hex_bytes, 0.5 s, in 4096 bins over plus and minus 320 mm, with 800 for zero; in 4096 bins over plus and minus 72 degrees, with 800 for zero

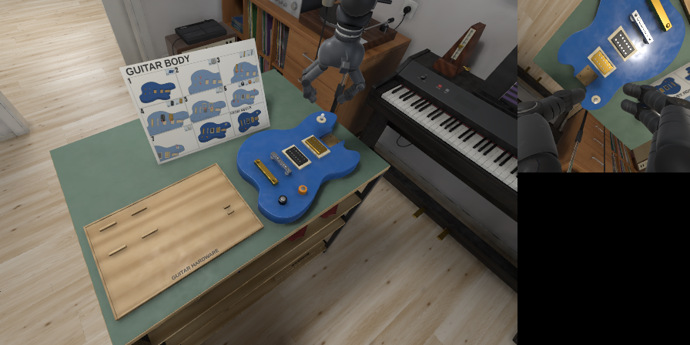R 225 482 633, 0 100 0, -99 0 16, 59, tips 0 -41 167, 15 40 169, -15 41 169. Base. Camera 699, 4 81 59, 100 -5 0

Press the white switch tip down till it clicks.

done
